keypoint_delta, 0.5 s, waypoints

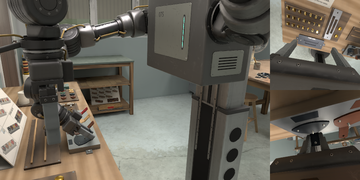R -173 419 776, 69 68 26, -35 0 94, 26. L -155 177 376, 0 100 0, -39 0 92, 110. Base. Camera 450, 0 29 96, 100 -1 0

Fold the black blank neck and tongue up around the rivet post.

R500500500505500485494500515 L500500500
